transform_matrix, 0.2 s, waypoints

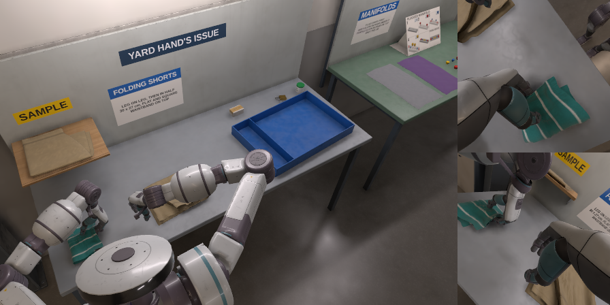R 613 -152 943, 1 0 -100, 97 25 1, 49, tips 21 23 153, 30 93 155, 6 93 155. L 701 94 863, 0 70 -71, 1 71 70, 25, tips 21 -36 153, 30 -80 154, 6 -81 154. Base. Camera -345 8 2328, 57 -38 -73, -53 -85 2
right matrix: -0.254 0.967 0.009 0.613 0.967 0.254 0.001 -0.152 -0.001 0.009 -1.000 0.943; gripper: 0.049; thumb: 0.021 0.023 0.153; index: 0.030 0.093 0.155; middle: 0.006 0.093 0.155
left matrix: -1.000 0.008 0.002 0.701 0.008 0.712 0.702 0.094 0.004 0.702 -0.712 0.863; gripper: 0.025; thumb: 0.021 -0.036 0.153; index: 0.030 -0.080 0.154; middle: 0.006 -0.081 0.154
base: 0.000 0.000 0.000

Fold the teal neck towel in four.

right thumb: 0.022 0.023 0.153
left matrix: -1.000 0.005 0.006 0.701 0.008 0.724 0.690 0.081 -0.001 0.690 -0.724 0.866; gripper: 0.032; thumb: 0.021 -0.031 0.153; index: 0.030 -0.085 0.154; middle: 0.006 -0.085 0.154
